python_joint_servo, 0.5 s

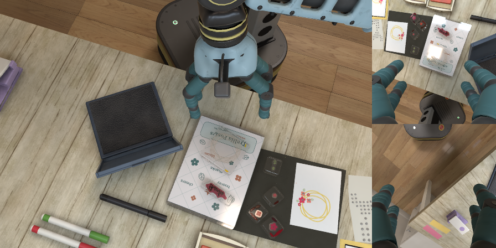R joints 105 7 -86 87 105 -96 -8, 408 54 253, 0 0 -100, 0 100 0, 112, tips 19 -66 131, 19 66 131, -19 66 131, -19 -66 131. L joints -52 75 66 127 -110 113 -14, 322 491 198, 1 35 -94, 85 -49 -17, 88, tips 19 52 131, 19 -52 131, -19 -52 131, -19 52 131. Torso joints 633. Camera 486 663 738, -15 -30 -94, -90 44 1
right.servo_j([1.831, 0.122, -1.499, 1.525, 1.824, -1.683, -0.145])
right.gripper.move(0.112)
right.move_thumb(0.019, -0.066, 0.131)
right.move_index(0.019, 0.066, 0.131)
right.move_middle(-0.019, 0.066, 0.131)
right.move_ring(-0.019, -0.066, 0.131)
left.servo_j([-0.901, 1.305, 1.143, 2.225, -1.922, 1.968, -0.240])
left.gripper.move(0.088)
left.move_thumb(0.019, 0.052, 0.131)
left.move_index(0.019, -0.052, 0.131)
left.move_middle(-0.019, -0.052, 0.131)
left.move_ring(-0.019, 0.052, 0.131)
torso.move(0.633)

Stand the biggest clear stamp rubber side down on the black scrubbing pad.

left.servo_j([-0.937, 1.343, 1.039, 2.182, -2.056, 1.975, 0.182])
